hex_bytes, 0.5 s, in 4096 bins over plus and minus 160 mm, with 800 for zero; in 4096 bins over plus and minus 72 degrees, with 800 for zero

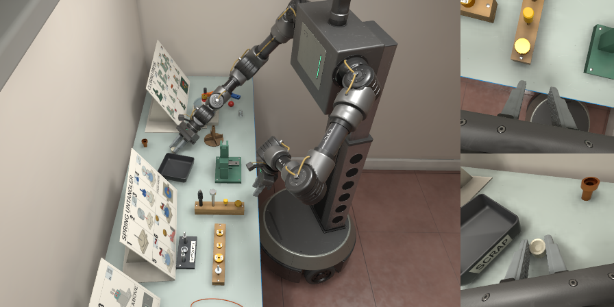R -252 1383 1419, -67 57 -48, -58 0 81, 24. L 111 1310 1110, -35 94 0, 1 0 100, 36. Base. Camera 1404, 0 71 71, 100 -1 0

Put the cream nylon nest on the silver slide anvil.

8BF7F9771800800800FFF7FC7FA7FB800800800AD4800800800
